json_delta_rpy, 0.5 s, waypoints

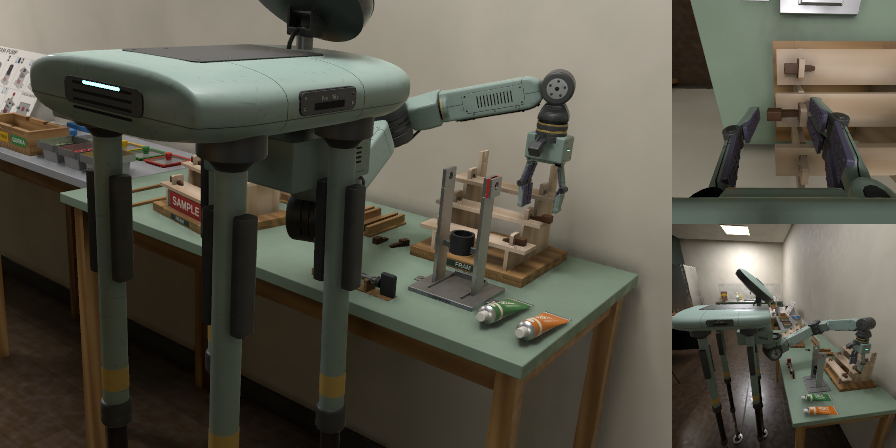R 701 -220 169, 1 1 -100, -1 100 1, 62. Base. Camera -803 -829 594, 75 58 -31, 62 -78 6

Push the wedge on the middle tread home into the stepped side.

{"arm": {"position": {"x": 10.8, "y": 3.5, "z": -15.4}, "rotation": {"roll": 0.0, "pitch": 0.0, "yaw": 0.2}, "grip": 0.54}, "base": {"forward": 0.2, "left": 0.3, "turn_left": 0.0}}
